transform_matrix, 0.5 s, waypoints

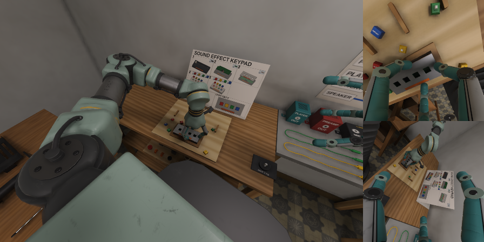R 479 -107 341, 6 87 -49, 90 16 40, 142, tips 0 -82 147, 71 41 147, -71 41 147. L 410 218 46, -1 -1 -100, 17 -98 1, 55, tips 0 33 146, 33 -16 146, -33 -17 146. Base. Camera 88 47 570, 51 39 -76, 60 -80 0
right matrix: -0.421 0.905 0.062 0.479 0.469 0.159 0.869 -0.107 0.776 0.395 -0.492 0.341; gripper: 0.142; thumb: 0.000 -0.082 0.147; index: 0.071 0.041 0.147; middle: -0.071 0.041 0.147
left matrix: 0.985 0.175 -0.012 0.410 0.174 -0.985 -0.014 0.218 -0.014 0.012 -1.000 0.046; gripper: 0.055; thumb: 0.000 0.033 0.146; index: 0.033 -0.016 0.146; middle: -0.033 -0.017 0.146
base: 0.000 0.000 0.000

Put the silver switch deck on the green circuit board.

right matrix: -0.422 0.905 0.062 0.479 0.470 0.159 0.868 -0.107 0.776 0.395 -0.492 0.341
left matrix: 0.985 0.174 -0.012 0.411 0.174 -0.985 -0.014 0.217 -0.014 0.011 -1.000 0.042; gripper: 0.061; thumb: 0.000 0.040 0.147; index: 0.035 -0.019 0.146; middle: -0.034 -0.020 0.147
